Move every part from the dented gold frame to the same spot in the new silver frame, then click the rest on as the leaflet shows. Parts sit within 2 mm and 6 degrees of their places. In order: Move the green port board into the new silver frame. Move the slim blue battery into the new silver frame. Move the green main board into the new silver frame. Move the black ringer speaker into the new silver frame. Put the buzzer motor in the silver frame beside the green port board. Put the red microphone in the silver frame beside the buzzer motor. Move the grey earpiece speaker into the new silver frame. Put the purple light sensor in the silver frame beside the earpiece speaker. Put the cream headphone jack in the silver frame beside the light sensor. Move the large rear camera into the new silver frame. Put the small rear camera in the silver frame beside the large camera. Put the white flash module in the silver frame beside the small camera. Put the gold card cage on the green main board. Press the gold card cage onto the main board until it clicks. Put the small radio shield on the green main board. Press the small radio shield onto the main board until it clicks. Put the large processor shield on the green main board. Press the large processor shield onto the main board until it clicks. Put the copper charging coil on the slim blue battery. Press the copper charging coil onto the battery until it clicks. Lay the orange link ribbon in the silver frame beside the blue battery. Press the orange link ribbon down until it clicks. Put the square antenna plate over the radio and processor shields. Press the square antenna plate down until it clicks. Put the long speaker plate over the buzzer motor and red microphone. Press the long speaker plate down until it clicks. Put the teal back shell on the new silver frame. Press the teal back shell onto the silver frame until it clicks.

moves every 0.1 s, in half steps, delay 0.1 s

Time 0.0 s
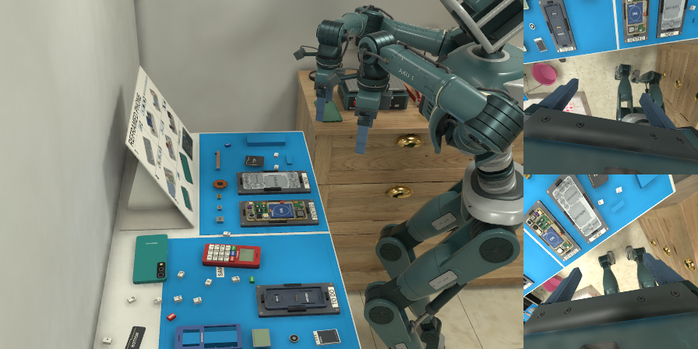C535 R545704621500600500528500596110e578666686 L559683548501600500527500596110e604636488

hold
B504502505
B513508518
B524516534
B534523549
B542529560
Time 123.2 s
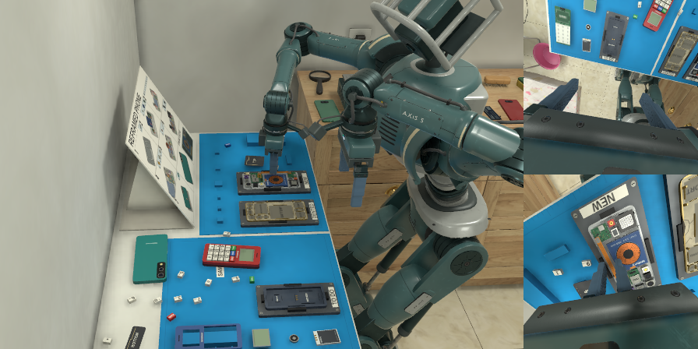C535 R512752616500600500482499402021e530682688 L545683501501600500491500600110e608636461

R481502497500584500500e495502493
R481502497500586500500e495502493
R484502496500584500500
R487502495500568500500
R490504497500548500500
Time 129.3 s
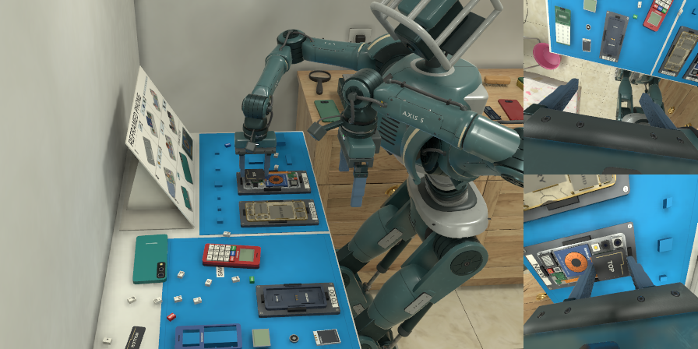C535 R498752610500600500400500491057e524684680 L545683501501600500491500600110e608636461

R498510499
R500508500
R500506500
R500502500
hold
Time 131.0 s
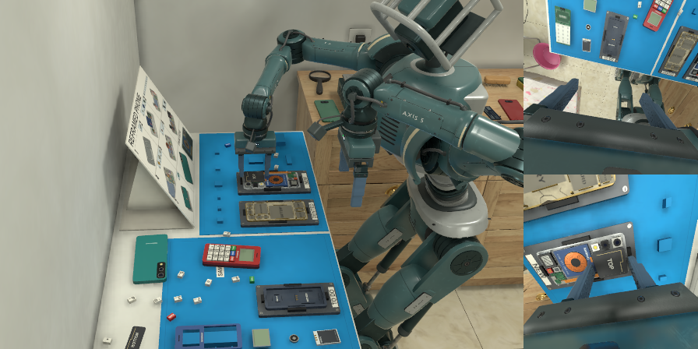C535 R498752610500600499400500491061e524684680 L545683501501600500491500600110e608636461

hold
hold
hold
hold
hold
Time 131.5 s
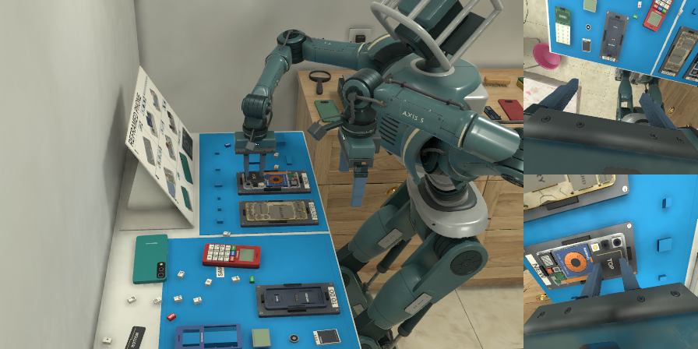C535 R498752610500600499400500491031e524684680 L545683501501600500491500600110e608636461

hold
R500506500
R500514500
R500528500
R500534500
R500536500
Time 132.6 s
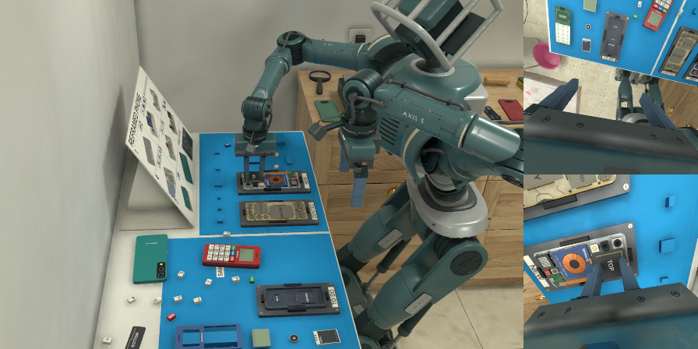C535 R498753610500600500400500491031e524685680 L545683501501600500491500600110e608636461

hold
hold
R501486498
R500468500500498500500
R501446507499486502500
R504432514500468500500
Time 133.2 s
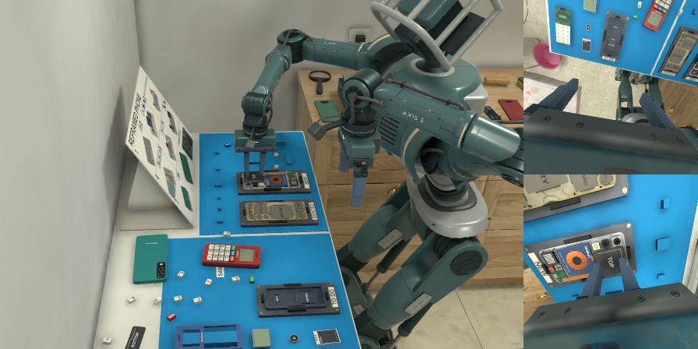C535 R498749611500600500401500489031e525684680 L545683501501600500491500600110e608636461

R504424522500446500500
R505426532500428500500e521460529
R509440539500414500500e526468536
R512458542501404498500e527482535
R511478544501400498500e529492536
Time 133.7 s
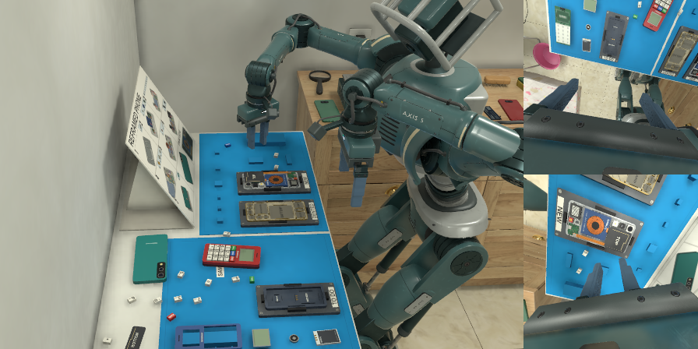C535 R500730619500600499426499432031e529675688 L545682501501600500491500600110e608636461

R508494545500398500500e530502534
R511500544500398500500e531504535
R511502544502400501500e530502529
R511502544502400501500
R511502544501398498500
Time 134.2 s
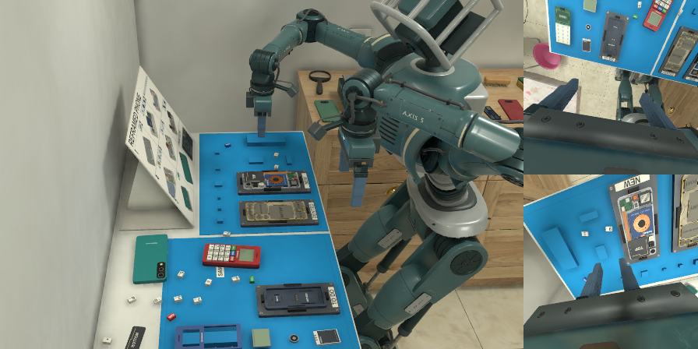C535 R503729631500600500512500401031e537674697 L545683501501600500491500600110e608636461

R511500544501398498500
R511500544500400500500
R509500543500400500500
R511500544500398500500
R511500544500398500500e538496522
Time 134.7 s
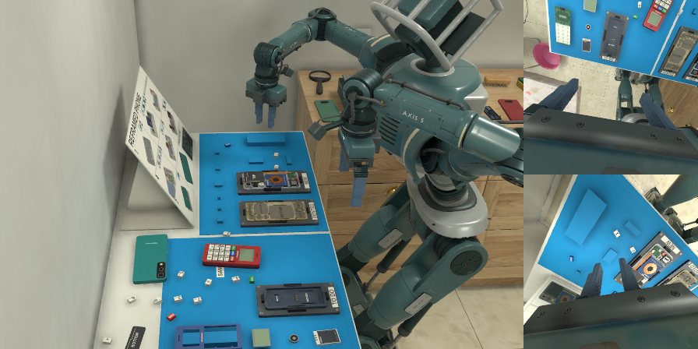C535 R505729643500600500588500452031e547676705 L545683501501600500491500600110e608636461

R511500544500400500500
R511500544500400500500
R511500544501400498500
R508500540501406498500
R508500536500418500500
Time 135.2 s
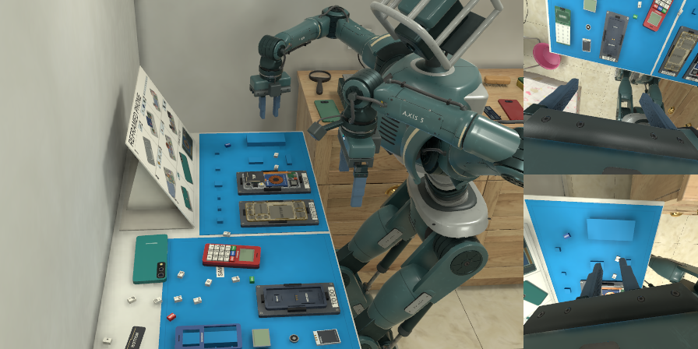C535 R508728655500600500590500543031e558676711 L545683501501600500491500600110e608636461

R506500528500438500500
R504500518500458500500
R502500510500478500500
hold
hold
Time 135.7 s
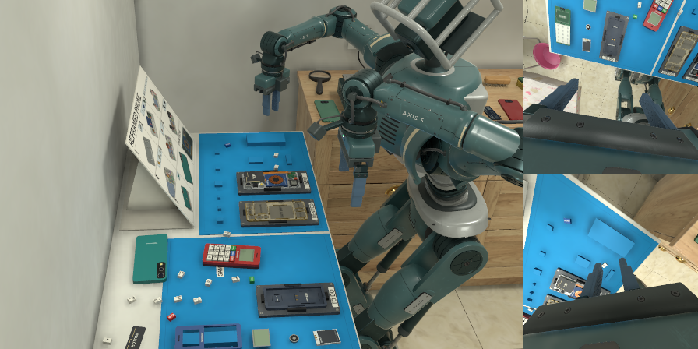C535 R509728661499600500565501576031e564676713 L545683501501600500491500600110e608636461

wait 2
L494502499501500503500
L485502494503502506500
L473504490503504511500e503510495
L464506487505504516500e503510495
L453508482505504521500e503518490
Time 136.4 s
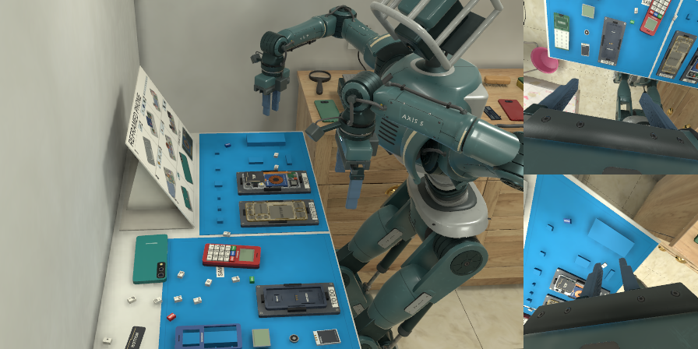C535 R509729661500600500565500576031e564677713 L542683500496600502493498600110e608637460

L443510474506506523500e501526485
L435510470506508528500e499530484
L426508465505510534500e500534482
L419510457500512538500e500538482
L412510449496512541500e499544481
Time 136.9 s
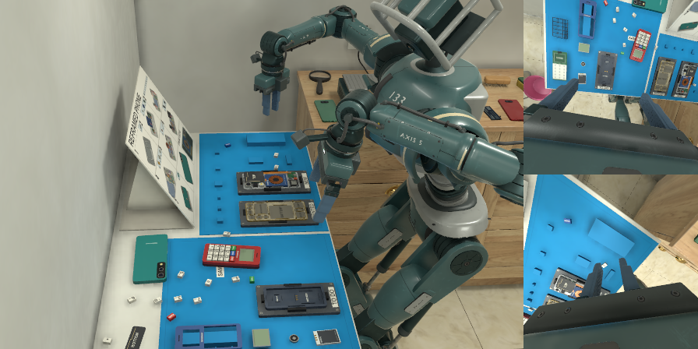C535 R509728661499600500565501576031e564676713 L526686493473596508501492600110e608644457

L408510442494514545500e499550481
L407512437489516546500e496552482
L407512432484516548500e491558482
L406512430476516550500e491560484
L407514428468518551500e490564485
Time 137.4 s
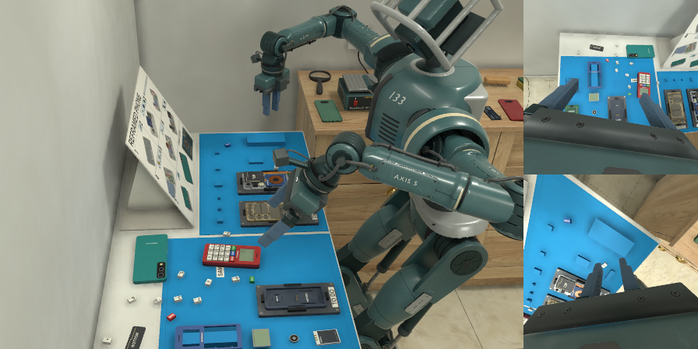C535 R509728661499600500565501576031e564677713 L501690477438578508517503599110e607658452

L412514431461520552500e483566489
L417510438455520551500e480566491
L422506450449520550500e475564496
L428504462442520549500e472566497
L435500477436520548500e472560501
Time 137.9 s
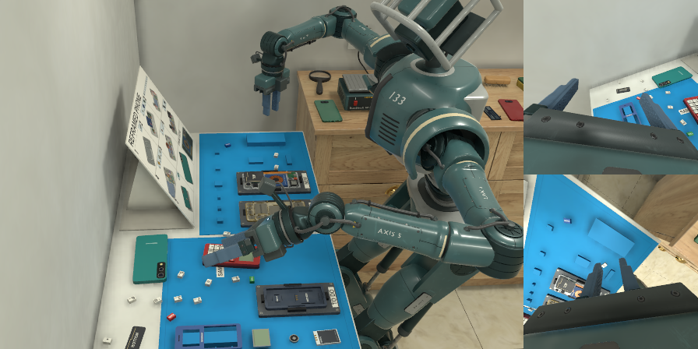C535 R509728661500600500565500576031e564677713 L478693460410543501524548584110e602676449

L438496497433522546500e463556505
L443494517431524545500e457554509
L447496535427526543500
L454502557424528541500
L458508580423532538500
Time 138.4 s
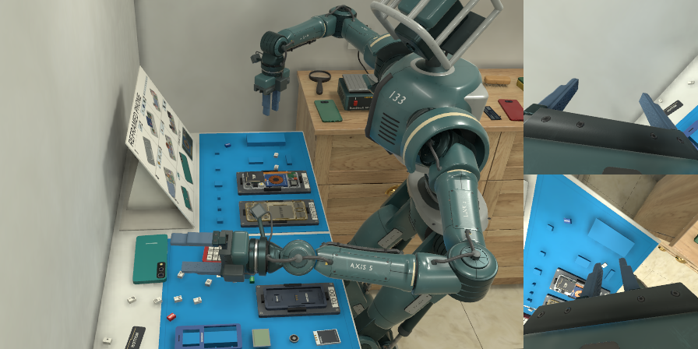C535 R509728660499600500565500576031e564676713 L462693461400503509506594533110e591691451

L465520599421536537500
L473530615421540537500
L481544626420544535500e439526526
L491554629420546532500e438520528
L499566626421550530500
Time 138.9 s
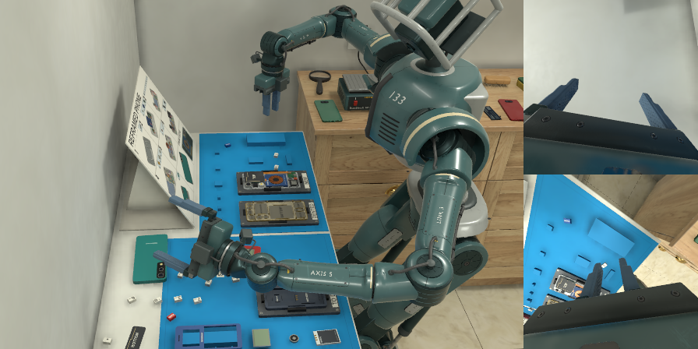C535 R509729661500600500565500576031e564676713 L453699490413490549470588465110e575699456

L507574615421552529500
L513582600423552525500
L516584581425552521500
L518582559426552520500
L517578536428550516500
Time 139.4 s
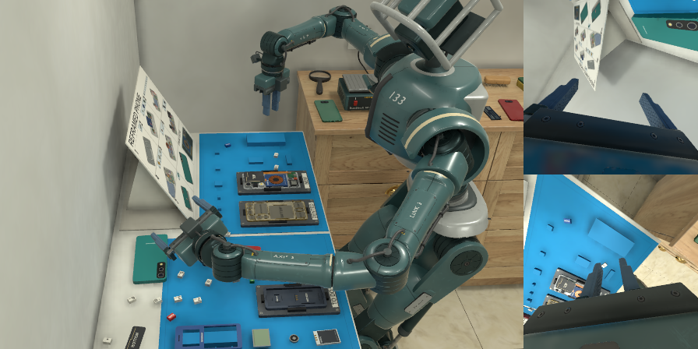C535 R509728661499600500565500576031e564677713 L455720519447521582427537443110e558700465

L515572515431548511500
L512562495433544507500e453474534
L508550477436540505500e460474533
L506538463439536504500e462470530
L502526454441532500500e469464529
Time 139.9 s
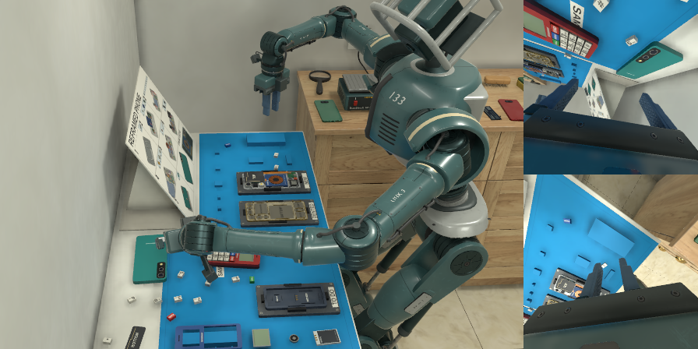C535 R509729661500600500565500576031e564677713 L459738522478568570404499472110e545693474

L501514446445528498500e472466528
L500502444450524496500e474472527
L500494444454520496500
L499488447457516495500
L498484449462512496500
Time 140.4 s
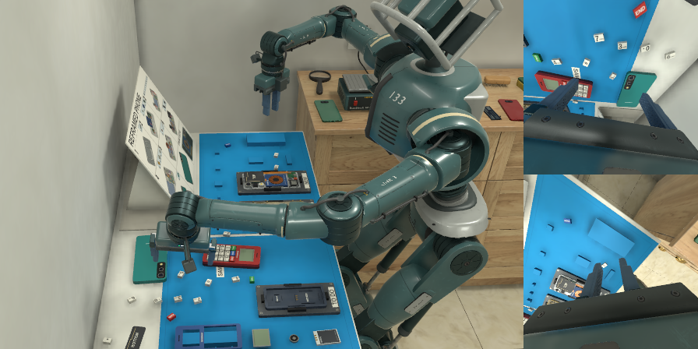C535 R509728660499600500565500576031e564676713 L459741507493594532400493501110e538684481

L498482456469510495500
L499480463475508496500
L500482470480506496500
L501486478484502496500
L500492487489502499500
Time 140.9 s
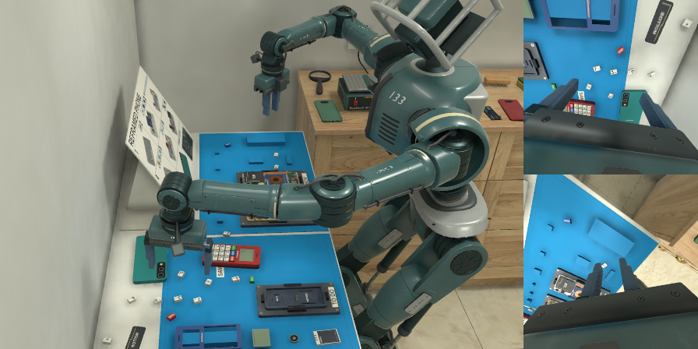C535 R509729661500600500565500576031e564676713 L459736496499600505401499511110e534678486

hold
hold
L500500500
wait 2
B502502500
B509508500
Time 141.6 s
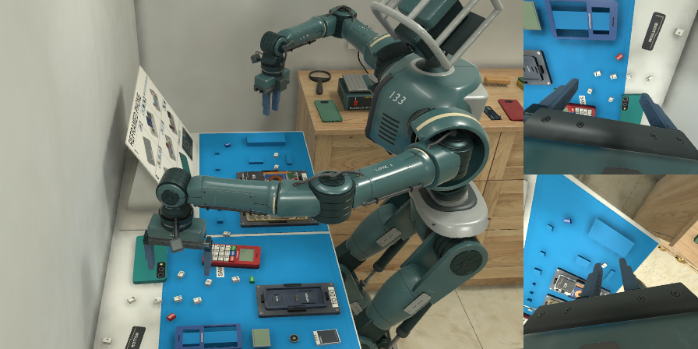C535 R509728660499600500565500576031e564676713 L459735494500600500401500512110e534677486

B520516500
B529524500
R497502496 B534528500
B535529500
B533527500
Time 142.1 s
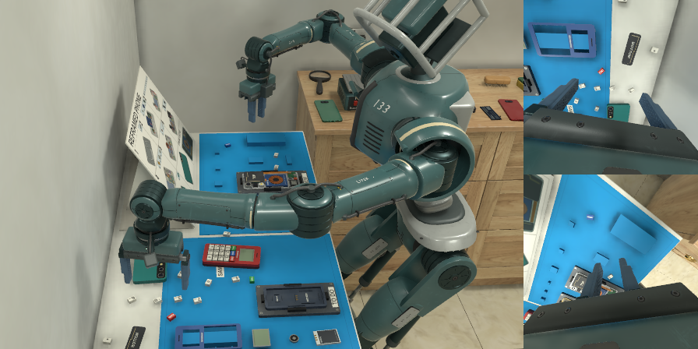C535 R497729648499600500565500576031e553677703 L446735482500600500401500512110e523677476

B527523500
B518515500
B508506500
R503500504500500500500
hold
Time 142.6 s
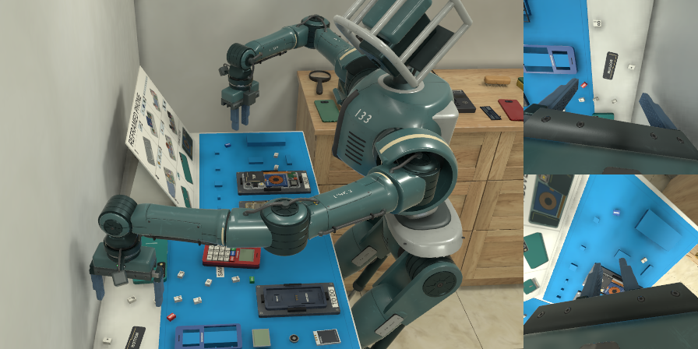C535 R487729638500600500565500576031e541677692 L436735472500600500401500512110e511677464

hold
hold
hold
hold
L501518498500500500460
L503540499500500500460
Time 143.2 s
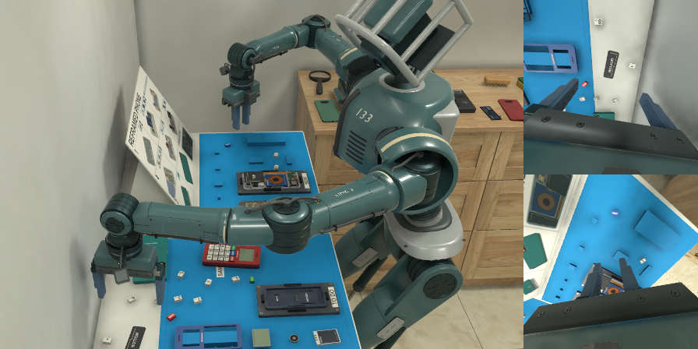C535 R487729639500600500565500576031e541677692 L437735473500600500401500512110e512677465

L505564498500498500460
L504574497500498500460
L504566497500498500460
L503548499500500500460
L503524499500500500466
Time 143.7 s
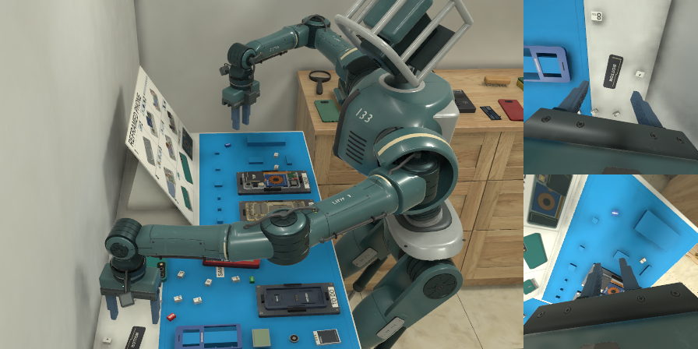C535 R487729639500600500565500576031e541677692 L438750472500600500401500511072e512684465

hold
L501500498
hold
L500500500
hold
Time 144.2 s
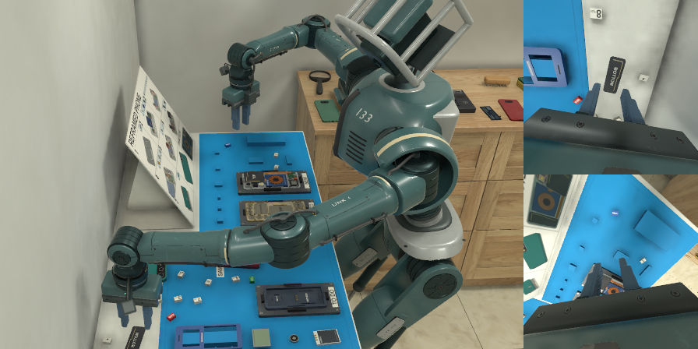C535 R487729639500600500565500576031e541677692 L438754472500600500401500511038e512686465

hold
L498508504
L496520507
L497532505
L499536502
L500536500
L500528500
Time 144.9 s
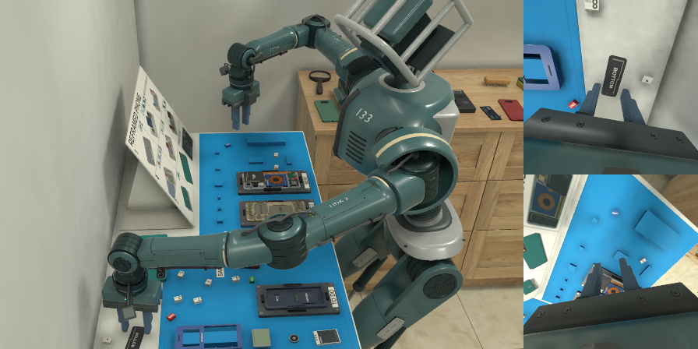C535 R487729639500600500565500576031e541677692 L438760473500600500401500511038e511689467

L500522500
hold
hold
hold
hold
L500520500503500499488
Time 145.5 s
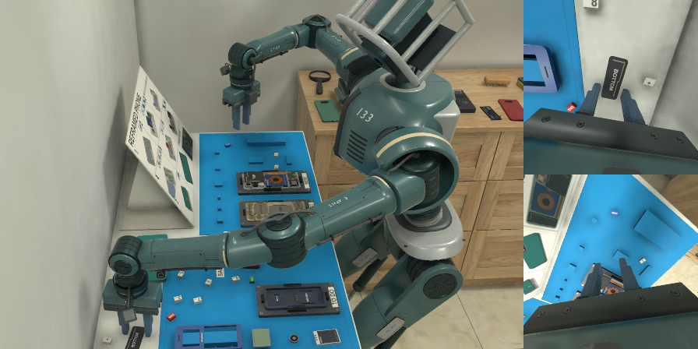C535 R488729639500600500565500576031e541677692 L438761473500600500401500511038e511690469

hold
hold
L502520501500500500500
L502518501
L503512499
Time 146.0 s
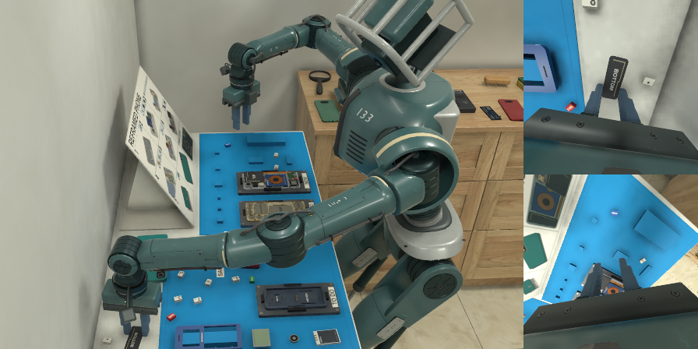C535 R488729639500600500565500576031e541677692 L437761473500600500401500511028e511690469

L503506499
L503498499
L500492500
L500484500
L500476500
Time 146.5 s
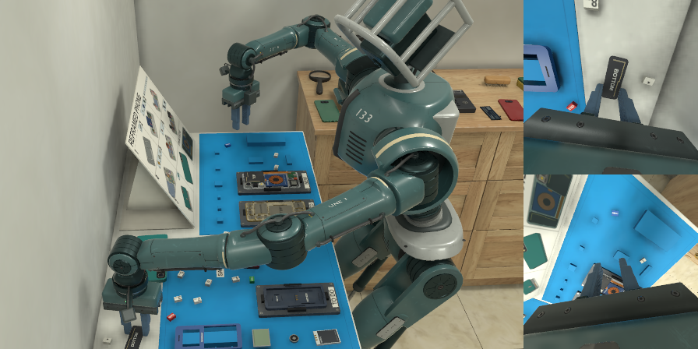C535 R487729639500600500565500576031e541677692 L438760473501600500401501511028e511689468

L500470500
L500464500
L500462500
L502462501
L502478501
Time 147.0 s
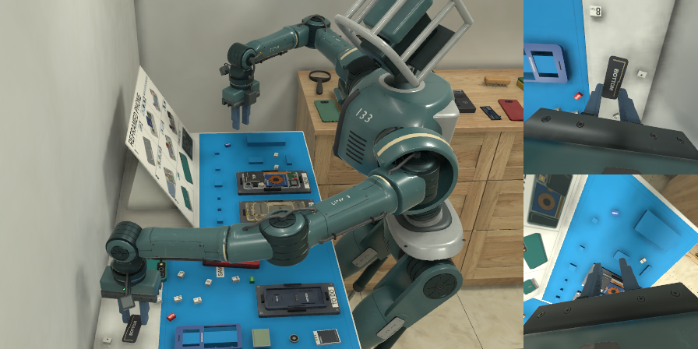C535 R487729639500600500565500576031e541677692 L438751473500600500401500511028e512685466

L500492500
hold
hold
L500490500
L502478501
L512462516
